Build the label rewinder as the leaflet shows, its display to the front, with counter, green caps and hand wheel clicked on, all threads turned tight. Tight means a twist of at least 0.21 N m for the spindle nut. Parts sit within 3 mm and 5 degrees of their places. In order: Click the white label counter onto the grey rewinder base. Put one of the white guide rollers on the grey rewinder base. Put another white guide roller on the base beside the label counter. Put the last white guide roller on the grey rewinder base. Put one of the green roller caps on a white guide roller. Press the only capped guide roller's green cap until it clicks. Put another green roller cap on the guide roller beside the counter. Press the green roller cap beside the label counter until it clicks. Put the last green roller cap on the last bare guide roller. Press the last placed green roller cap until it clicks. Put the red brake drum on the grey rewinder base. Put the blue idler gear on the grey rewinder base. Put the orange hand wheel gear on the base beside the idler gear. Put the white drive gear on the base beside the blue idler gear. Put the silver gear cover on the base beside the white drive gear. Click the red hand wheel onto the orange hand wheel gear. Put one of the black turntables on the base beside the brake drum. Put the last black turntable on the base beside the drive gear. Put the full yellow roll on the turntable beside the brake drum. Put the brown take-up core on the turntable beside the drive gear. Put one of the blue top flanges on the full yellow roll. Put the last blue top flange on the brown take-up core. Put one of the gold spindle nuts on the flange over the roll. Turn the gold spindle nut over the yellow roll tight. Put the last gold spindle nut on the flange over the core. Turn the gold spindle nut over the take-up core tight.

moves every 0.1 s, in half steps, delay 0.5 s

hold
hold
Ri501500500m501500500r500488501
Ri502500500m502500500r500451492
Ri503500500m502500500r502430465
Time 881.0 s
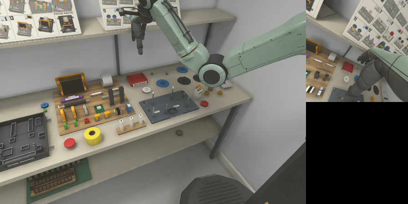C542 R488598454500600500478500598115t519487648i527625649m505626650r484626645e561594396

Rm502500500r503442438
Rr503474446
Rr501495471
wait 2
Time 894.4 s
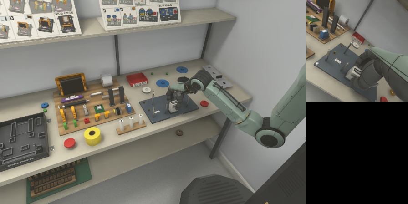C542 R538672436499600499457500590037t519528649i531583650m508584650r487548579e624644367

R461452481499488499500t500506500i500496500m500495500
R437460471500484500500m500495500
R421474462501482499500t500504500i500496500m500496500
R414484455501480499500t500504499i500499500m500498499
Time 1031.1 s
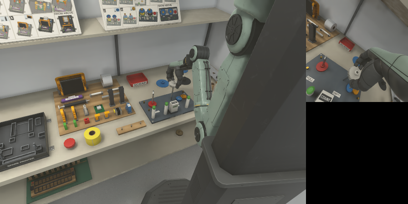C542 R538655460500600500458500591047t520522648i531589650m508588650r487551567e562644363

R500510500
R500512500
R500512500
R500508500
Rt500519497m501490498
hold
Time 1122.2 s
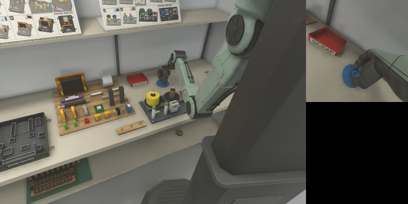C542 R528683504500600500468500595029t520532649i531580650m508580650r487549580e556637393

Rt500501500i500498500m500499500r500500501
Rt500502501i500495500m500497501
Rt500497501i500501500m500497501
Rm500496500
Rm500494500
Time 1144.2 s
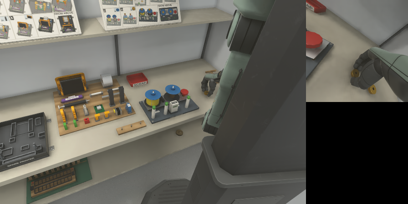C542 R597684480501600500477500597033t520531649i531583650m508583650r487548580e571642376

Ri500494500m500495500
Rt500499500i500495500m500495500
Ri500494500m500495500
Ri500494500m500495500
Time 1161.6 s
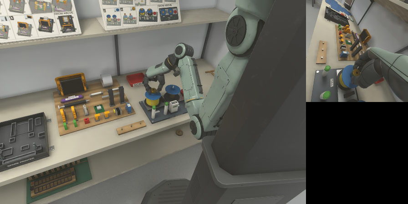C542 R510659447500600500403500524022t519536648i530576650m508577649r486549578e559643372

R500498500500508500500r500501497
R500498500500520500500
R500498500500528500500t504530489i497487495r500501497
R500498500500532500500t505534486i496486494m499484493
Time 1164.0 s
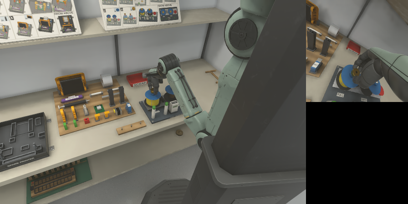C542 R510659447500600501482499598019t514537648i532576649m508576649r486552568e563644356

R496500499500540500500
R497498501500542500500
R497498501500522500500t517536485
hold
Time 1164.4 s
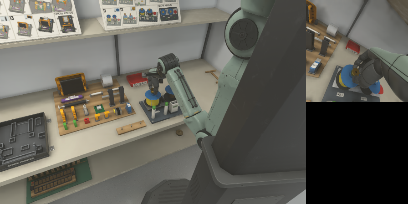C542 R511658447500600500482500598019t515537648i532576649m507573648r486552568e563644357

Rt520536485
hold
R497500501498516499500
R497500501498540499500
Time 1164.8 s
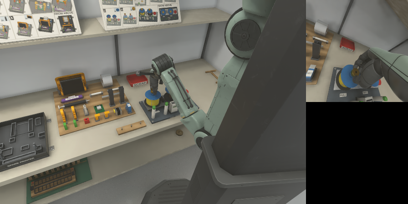C542 R510658447500600501504499600019t514537648i531577649m507573648r486552568e561644359

R497498501500542500500t521537484i496479492m500489495
R497498501500524500500
hold
hold
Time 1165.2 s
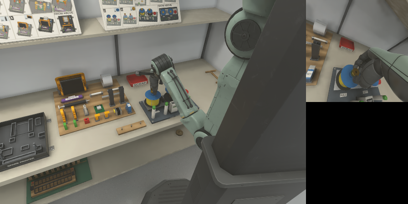C542 R510658447500600501508499600019t514537648i531577650m507573648r486552568e561644359

Rt517529490i497484495m500492497
Rt506510498i499494499m500497499
R497500501t500499500i500501500m500501500
R497500501
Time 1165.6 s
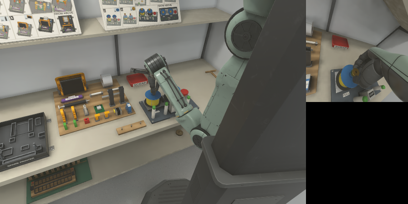C542 R510658447500600501526499597019t514537648i531577650m507573648r486552568e558644362

Rt502500500i499501500
Rt502500500m500501500
Rt502498500i500503500m500503500
Rt503493500i500507500m500508500r500498503
Rt505492500i500508500m501510501r500497507
Rt504496500i500504500m501507501r500497508
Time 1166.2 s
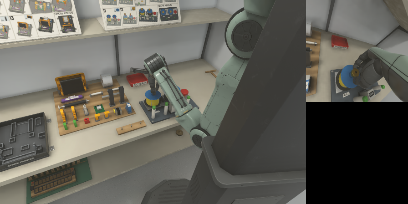C542 R510658447500600501527499596023t512534648i532579650m507575649r486552568e558643362

Ri500499500m501501501r500499507
Rt501501500i500497500r500499505
hold
Rt501501501
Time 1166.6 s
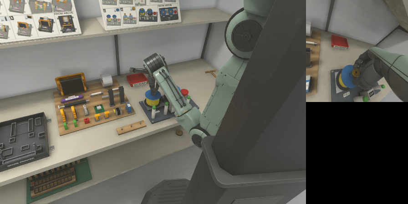C542 R510658447500600501527499596033t515530648i531584650m507580649r486551570e557643362

Rr500500501
R502498501
R508484503
R518468505m500501500
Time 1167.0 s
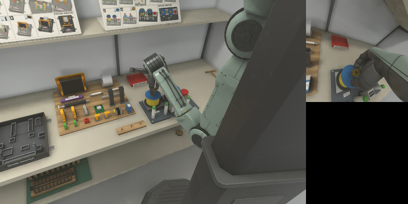C542 R510658447500600500527500596038t518528648i531585650m508584650r486548578e557643362

R544472513
R570482521
R590492527
R598500530
R600504531
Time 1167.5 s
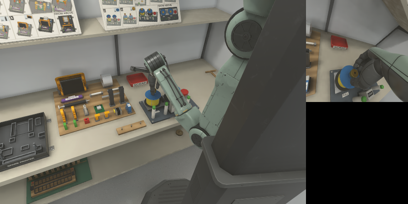C542 R512655448500600500527500596036t519529649i531584650m508584650r486548580e557643363

R601508530
R601512530
R600514531501500498500
R598518533
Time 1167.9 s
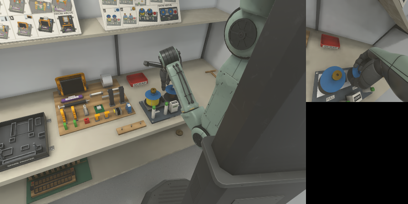C542 R530653453500600500527500596037t519529649i531584650m508584650r486548580e560644361

R597520532
R597520532
R598522533
R598522533
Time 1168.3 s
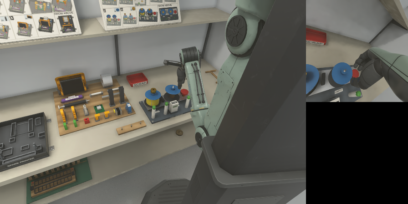C542 R552655460499600500527500596037t519529649i531584650m508584650r486548580e562644359

R597522532
R597524532
R597524532
R596524534
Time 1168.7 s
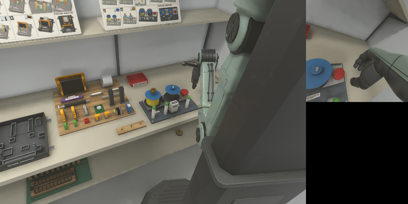C542 R574659467499600500527500596037t519529649i531584650m508584650r486548580e563644362

R596524534
R588522531
R574520526
R551524518
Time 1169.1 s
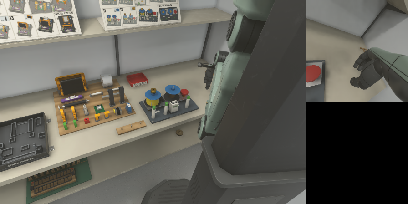C542 R596665474499600500527500596037t519529649i531584650m508584650r486548580e566643370

R529526510
R513522506
R501514503
R497508501
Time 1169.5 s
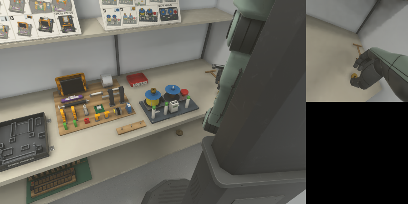C542 R615669480499600500527500596037t519529649i531584650m508584650r486548580e573641378

hold
hold
hold
hold
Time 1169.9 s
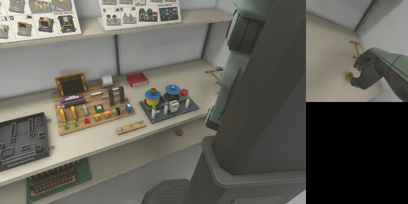C542 R619674482500600500527500596037t519529649i531584650m508584650r486548580e575641380

R500510500500498500500
R501520498
R501528498
R500530500
R500528500
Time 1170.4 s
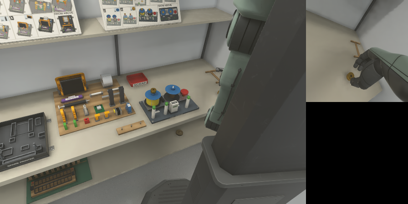C542 R619674482500600500527500596037t519529649i531584650m508584650r486548580e574641379

R498524499t500502500i500498500m500498500
R500518500t501505499
R500512500t500501500m500498500
R500506500
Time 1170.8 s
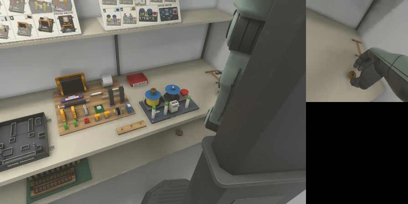C542 R619680481500600500526500597037t519529649i531584650m508584650r486548580e574641378

hold
hold
Rt500503500i500498500m500498500
Rt500506500i500495500m500495500
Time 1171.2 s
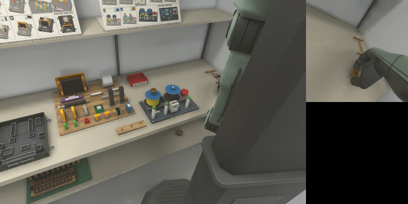C542 R619684481500600500526500597032t520532649i531582650m508583650r486548580e574641377

Ri500495500m500495500
Rt500506500i500494500m500495500
Rt500502499i499499499m500499499
Rt501512496i499495498m500495498r500500498
Rt502523493i498490497m499491496r500500496
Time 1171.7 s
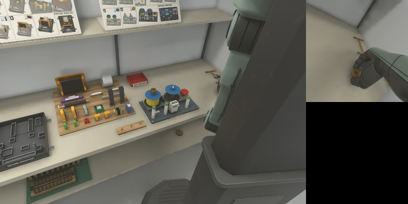C542 R619685481500600500526500597028t519533649i531580650m508580650r486548580e573641377

Rt503529490i498486496m499487495
Rt503527491r500500496
Ri498485496r500500497
Rm500487495r500500497
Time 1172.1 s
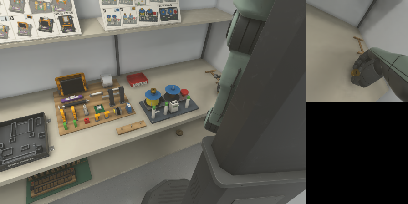C542 R619685481500600500526500597024t519535649i531578650m508577650r486548579e573641377

Rr500501497
hold
Rr500501497
hold
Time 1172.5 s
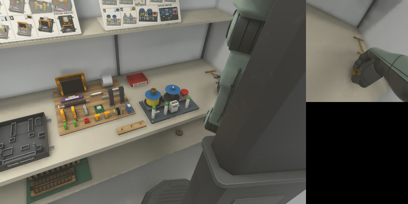C542 R619685481500600500526500597021t520538648i531578650m507577650r486548574e573641377

Rr500501497
hold
hold
R491482496498496499500i497486495r500502499
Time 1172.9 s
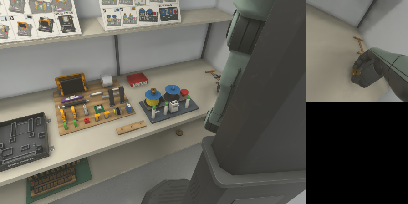C542 R619685481500600500526500597021t520537648i531577650m508577650r486549571e573641377

R477464491497490501500
R455456489500478500500
R438458484500468500500
R429460483499466502500
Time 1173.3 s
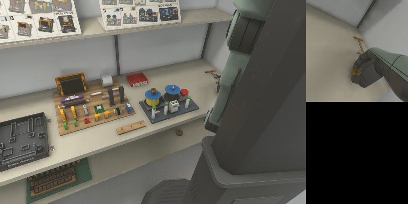C542 R619685481500600500526500597021t520537648i531577650m508577650r486550568e573641377

R429460483499466502500
R427464482499464502500
R426468481499464502500
R424470480499464502500
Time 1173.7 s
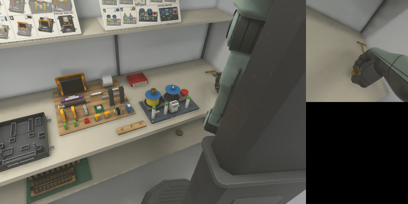C542 R610676479501600500511500599021t520537648i531577650m507577649r486552567e572642375

R424470480499464502500
R423472482501464503500
R423474482501464503500
R424476480499466502500
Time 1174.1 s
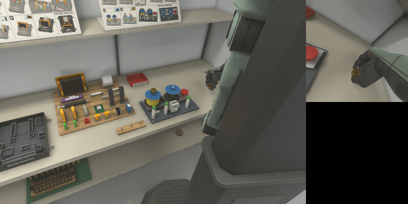C542 R596669475501600499488501599021t520537648i531577650m507577649r486552567e570642374

R423476479499466502500
R421476480499464502500
R421476480499464502500
R423476479498464503500
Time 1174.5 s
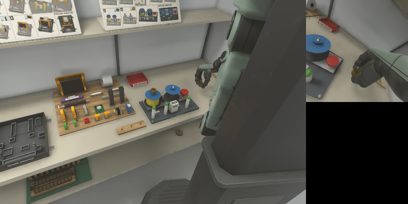C542 R577662471501600500459500591021t520537648i531577650m507577649r486552567e568642373

R423476479498464503500t502526491
R426478481499466502500
R429480483499468502500
R444490486499476502500
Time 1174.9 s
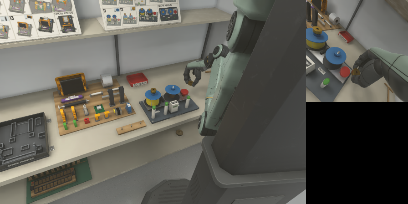C542 R562658467501600500439500579021t520537648i531577650m507577649r486552567e566642373

R461500490499484502500
R479508495
R496510499501496503500
hold
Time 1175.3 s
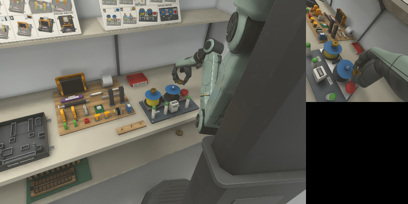C542 R544652462501600499419501558021t519537648i531577650m507577649r486552567e564642377

R500502500500500500500
hold
hold
hold
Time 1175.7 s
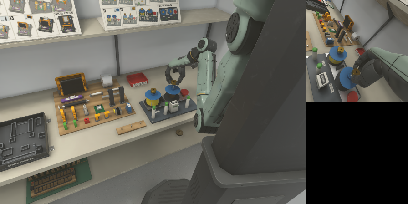C542 R538653461500600499414500551021t519537648i531577650m507577649r486552567e563642377

R503504499
R503508499
R501510498
R500510500
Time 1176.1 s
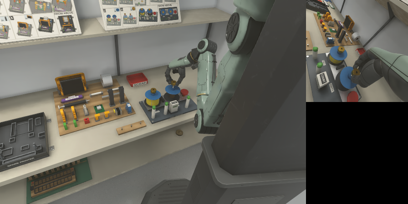C542 R538654461500600499414500551021t519537648i531577650m507577649r486552567e563642377

R500508500
R500508500
hold
hold
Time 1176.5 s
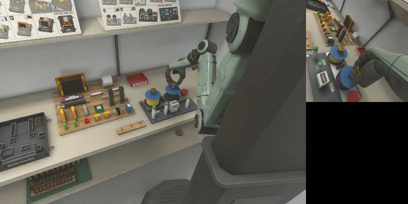C542 R539655460500600499414500551021t519537648i531577650m507577649r486552567e563642376

hold
hold
hold
hold
